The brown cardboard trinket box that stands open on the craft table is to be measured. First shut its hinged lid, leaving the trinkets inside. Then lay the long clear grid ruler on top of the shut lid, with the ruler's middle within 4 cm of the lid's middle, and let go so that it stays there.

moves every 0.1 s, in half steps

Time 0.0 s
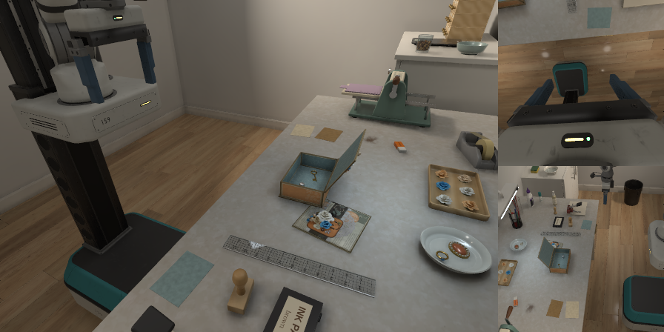C532 R444537374499600500452500412110e396428437

R500500500500500500494
R520502506500504500500
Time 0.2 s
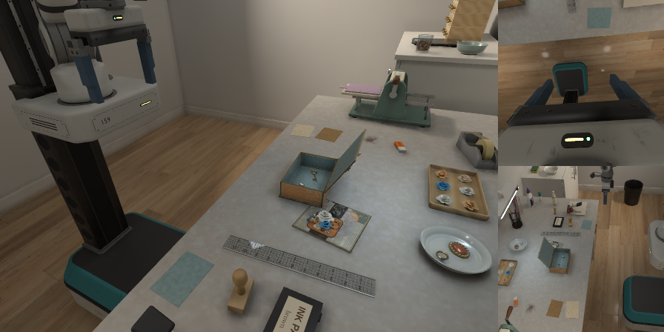C532 R444537374499600500452500412106e396428437

R550504515500510498484
R586508525502520498500
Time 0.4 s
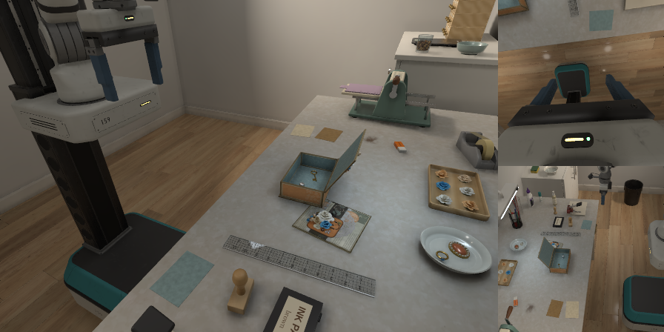C532 R450538376500600500448500414094e398429436

R612514533502530496490
R628518538502540494500
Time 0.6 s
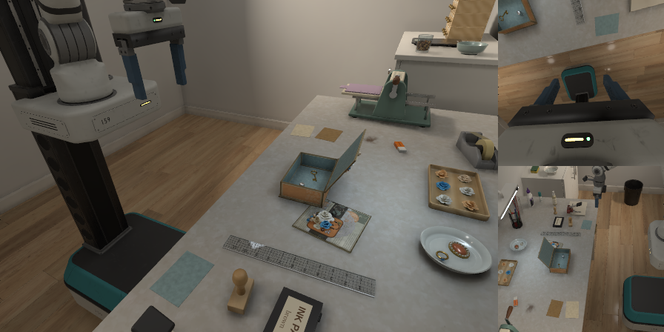C532 R462539379501600501439501421085e403431435

R632522538502546492490
R632524538502550492500
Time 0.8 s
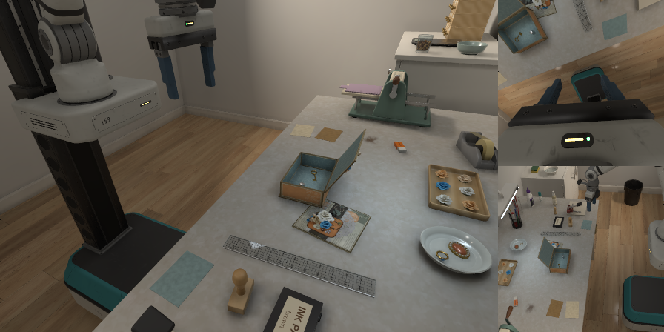C532 R475541383504600501427503432075e410433433

R632526538502554492489
R634528538502556492500
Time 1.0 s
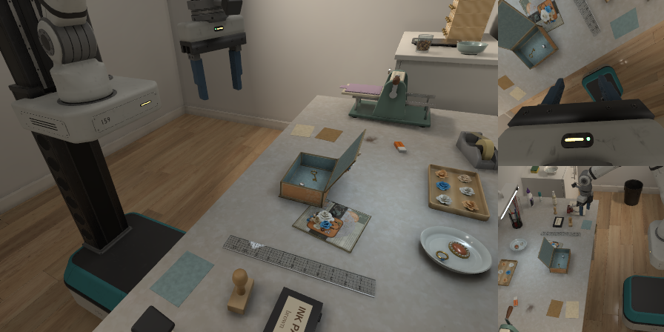C532 R489544387506600500415505447065e417437432

R632530538502558490489
R632532538502560490500
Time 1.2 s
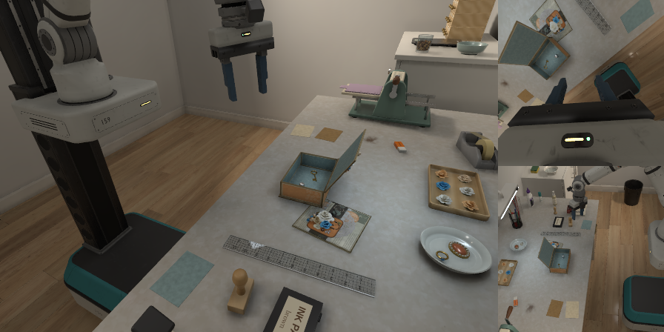C532 R502547390508600499407508465055e425441432

R630532538504560490492
R632534536504558490500
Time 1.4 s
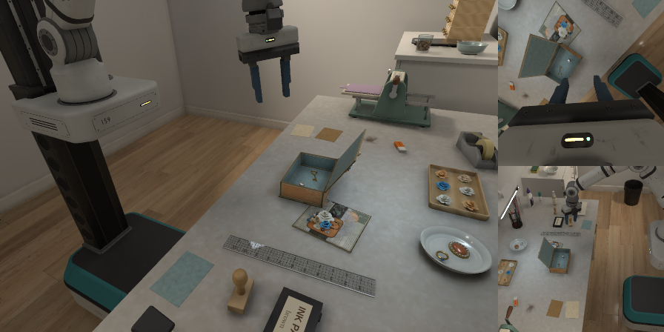C532 R515551394511599499402511485048e433446432

R630536534502558490500
R630538534502556490500
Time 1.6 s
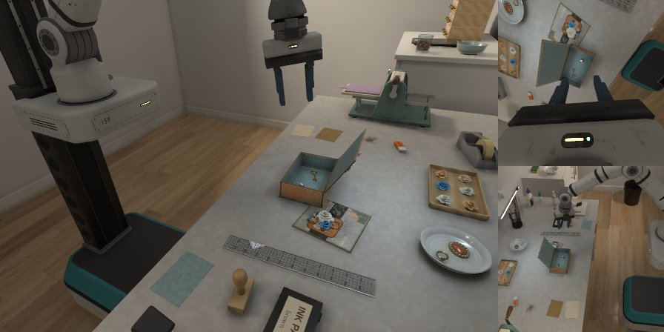C532 R528554398513599496401513505048e441452433

R628540536502552490500
R628542536502546492500
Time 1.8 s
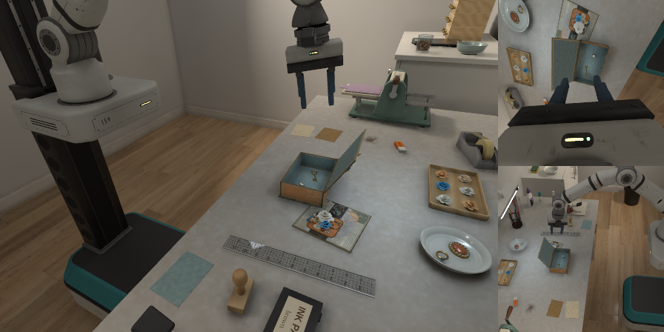C532 R540559401515599495404516522048e450460434

R626544534500542494500
R610540529500534494500
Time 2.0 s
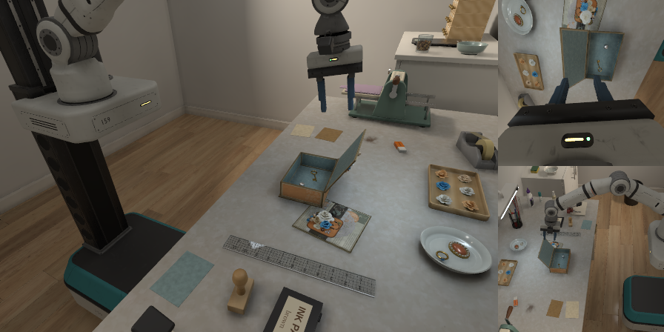C532 R553563405515599493408517536048e458471435

R588536523500524494500
R556522515500514496500
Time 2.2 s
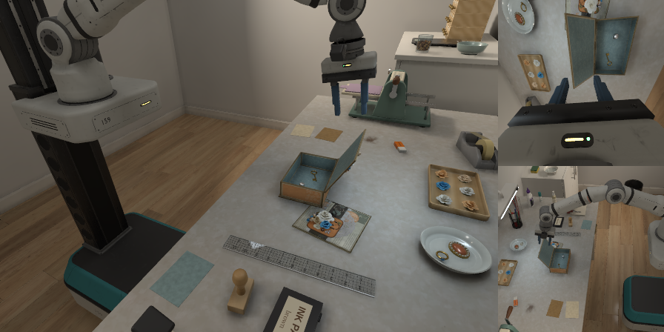C532 R561566407516598492411518542048e464480437

R528510506
R508502500500502498500
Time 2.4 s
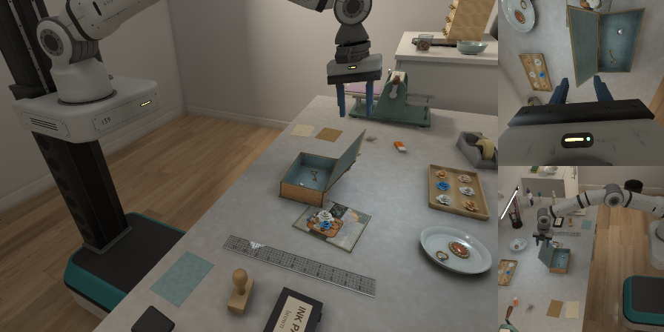C532 R563567408516598491412519543048e466485437

hold
hold
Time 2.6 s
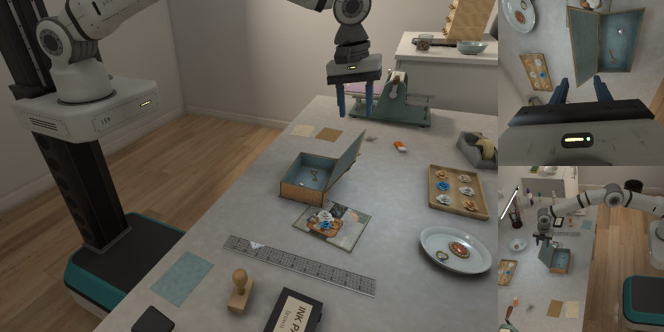C532 R563567407517598492412519544048e466485437

hold
R504518490
R508538480
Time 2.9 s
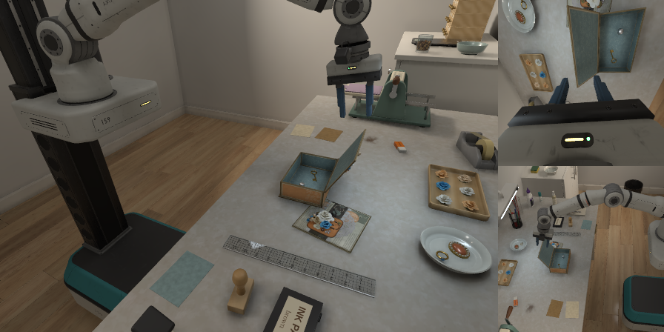C532 R563568407517598491412519544048e467486437

R512560476500502500500
R512564482
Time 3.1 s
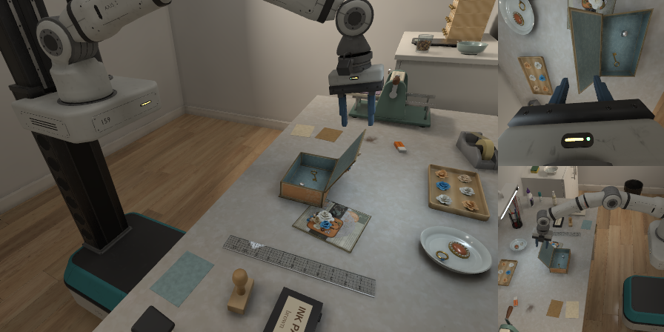C532 R564574404517598492412519544048e468491435

R506562490500502500500
R500554496
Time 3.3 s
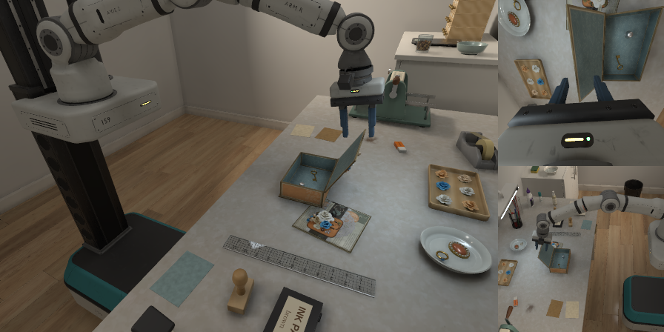C532 R565580403517598491413519545048e470496434

R482530508
R460502519
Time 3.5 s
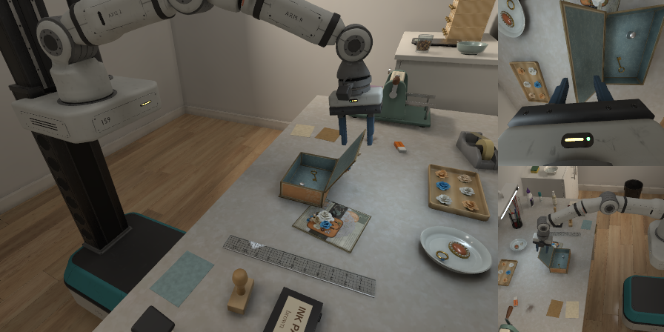C532 R564585403516598492413518545048e470496434

R444480529498502496500
R436482533498502496500
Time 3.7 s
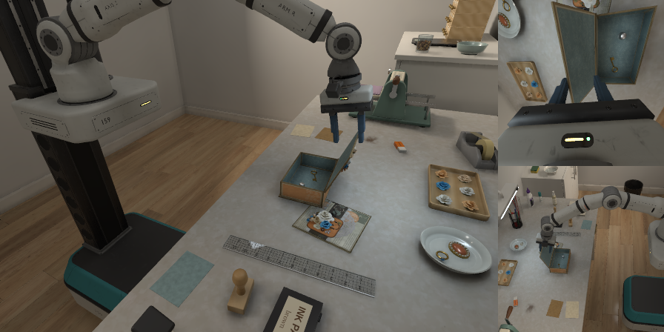C532 R559583406518598491413520545048e467487436

R436498533496500492500
R438514531494500488500
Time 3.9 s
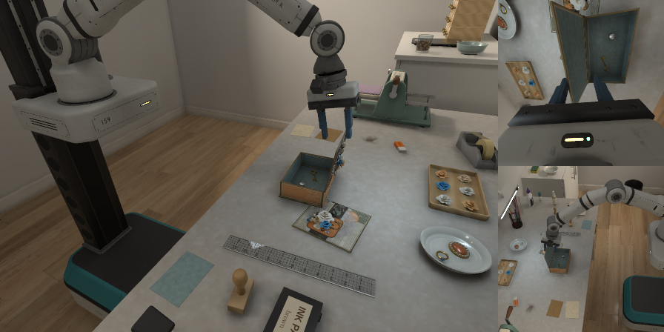C532 R552582410520597490414523545048e463478438

R440530531494500488500
R442540529494500492500
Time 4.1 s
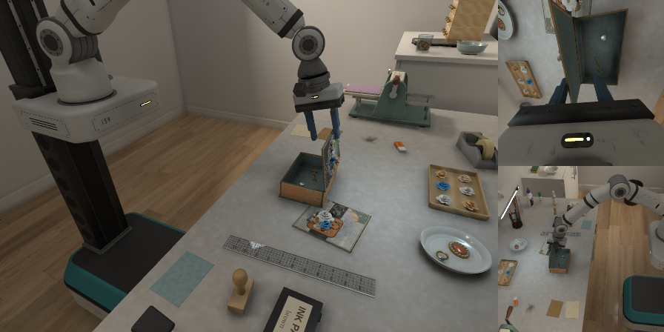C532 R546585413525596488415528545048e460472440

R450548525496500496500
R458550523498500496500
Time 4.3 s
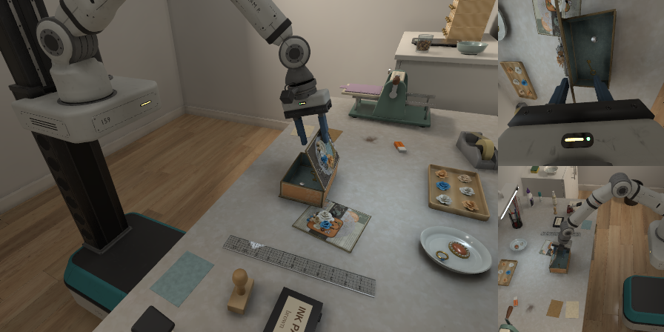C532 R541590415527595486415530544048e459470441

R466550518
R474548514
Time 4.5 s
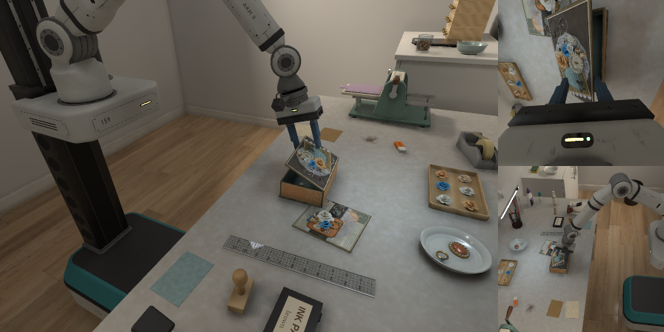C532 R537595418528595486416531544048e459470441

R482540508
R488532506
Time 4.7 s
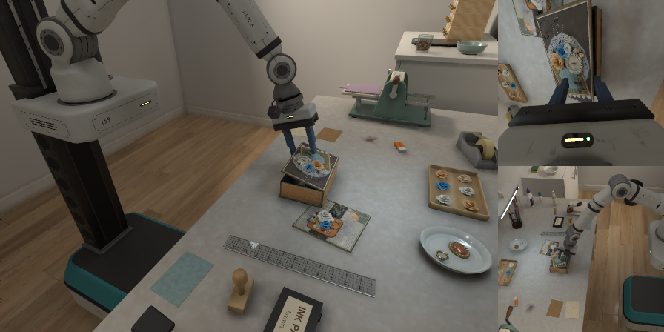C532 R535599419528595486416531544048e460472441

R482522508
R478512512
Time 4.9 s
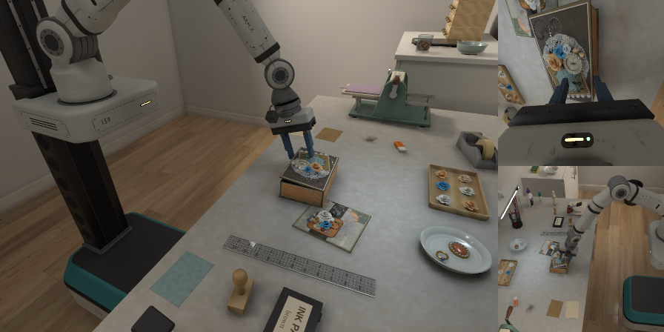C532 R534602419528595486416531544048e461473441

R484502510
hold
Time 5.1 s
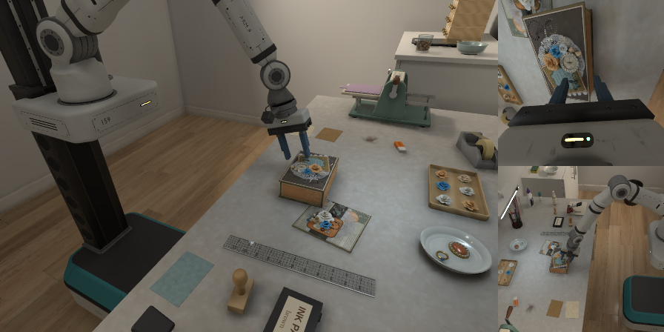C532 R532602420528595486416531544048e461472442

hold
hold
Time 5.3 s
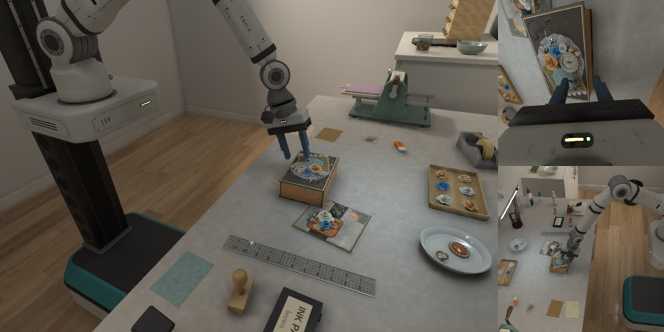C532 R532602420528595486416531544048e461472442

hold
R492478484
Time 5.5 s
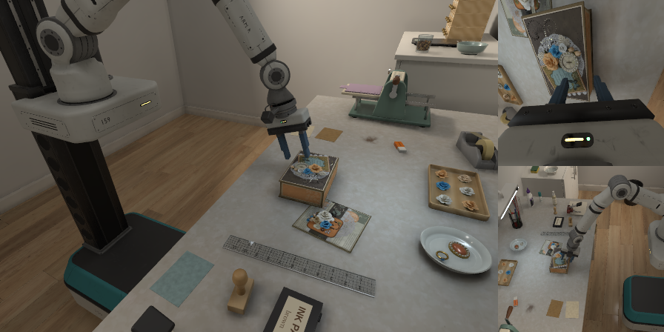C532 R532602420528595486416531544048e461472442

R486458462500498502500
R481452430498482504500
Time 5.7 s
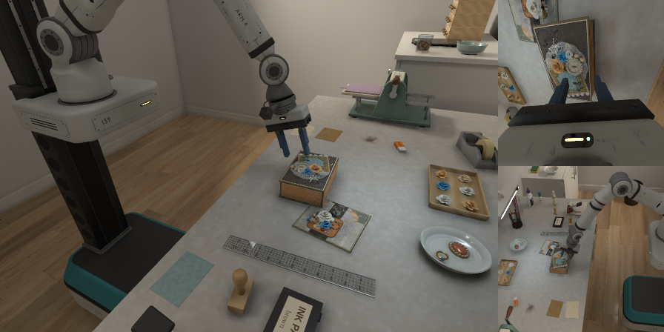C532 R530597416527595486415531543048e458469440

R477466406498462508504
R477480396496446510500
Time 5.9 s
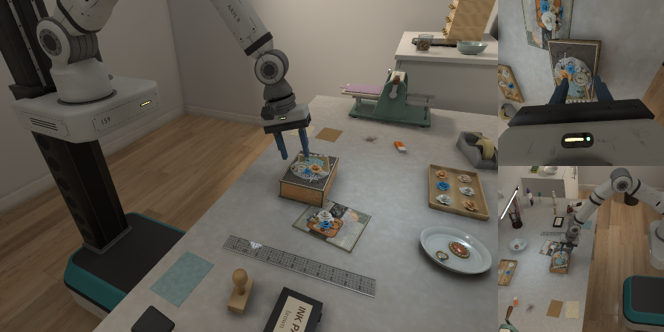C532 R528594405526596489409528529048e456467435

R479488398496440512506
R481494408494436514500
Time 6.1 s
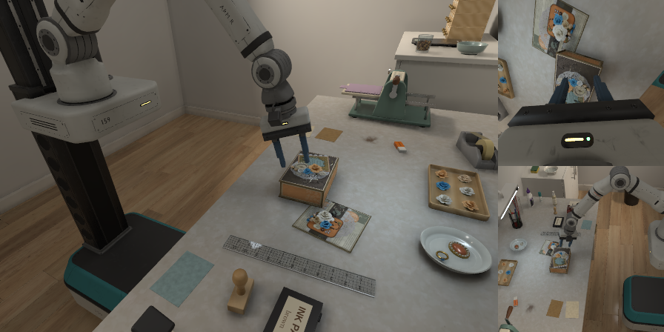C532 R526593395524597493403525509048e454468428

R483498414494434514509
R481502418496434514500
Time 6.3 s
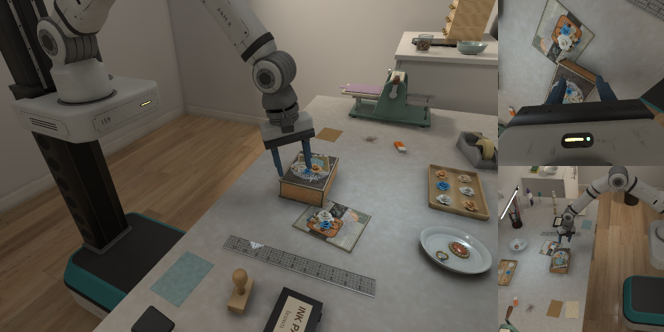C532 R524593387520598497403520486057e453470423

R481504418496436512500
R483506418494436512500
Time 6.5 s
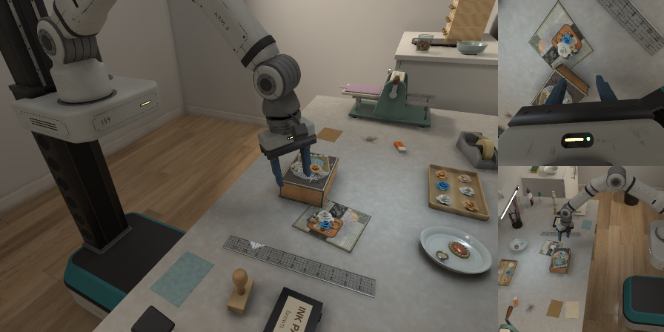C532 R522594379517599500408516465057e452474417

R483506418494436512503
R481508416494436514500
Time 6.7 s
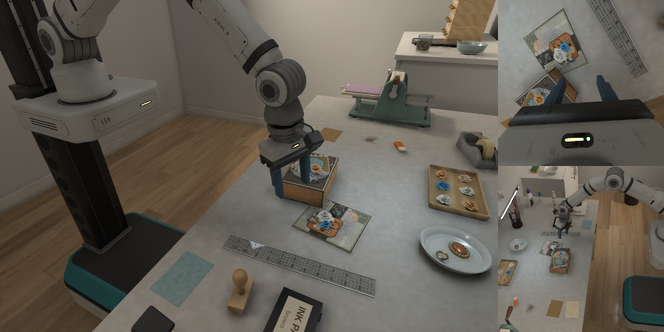C532 R520594370512599501418511445060e452478413

R479510412494436514500
R479514406494436514500
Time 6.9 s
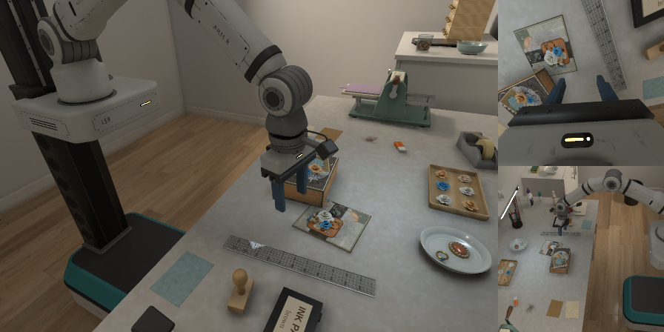C532 R518595361507600501432506427060e452483408

R479516400496438512500
R481518410496450510500
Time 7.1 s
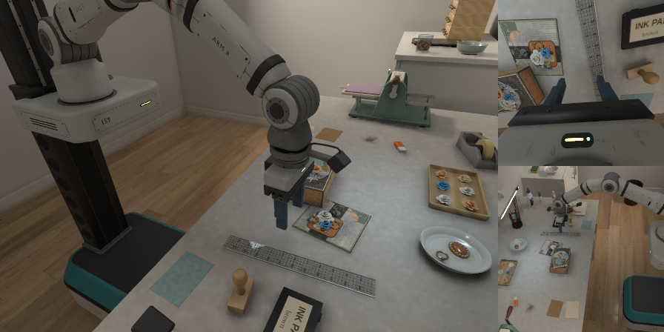C532 R516597351503600502448503415060e452490403

R485518426496464506500
R491510456498480504500
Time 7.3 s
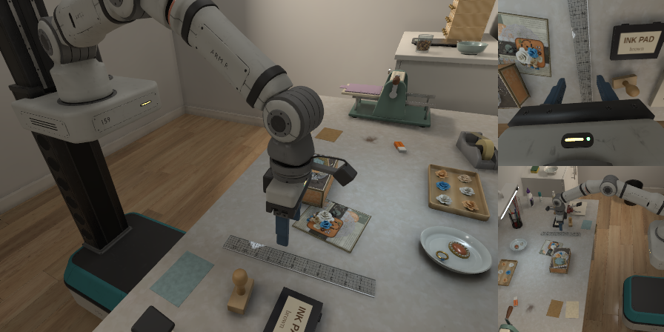C532 R515599345501600501458501409060e451497399

R496504480498492502500
hold
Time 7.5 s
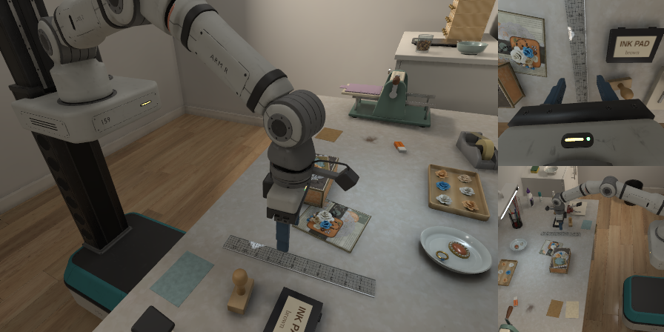C532 R515599343500600500459500409060e451499398

hold
hold
R500500500
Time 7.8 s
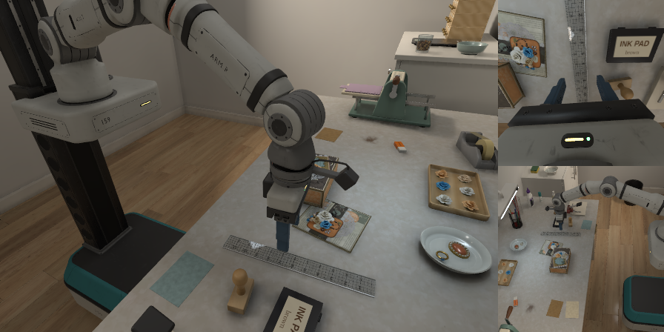C532 R515599343500600500459500409060e451499398

hold
R498514500
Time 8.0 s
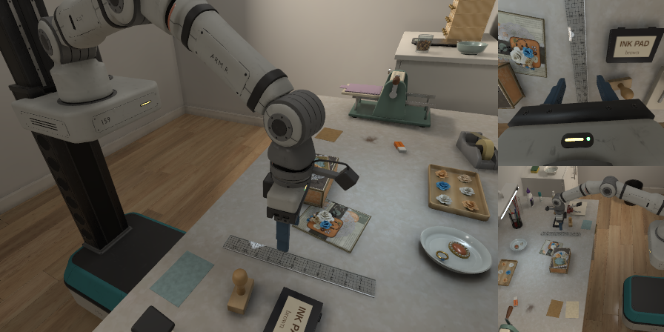C532 R515599343500600500459500409060e451499398

R498544502500502500500
R496574504
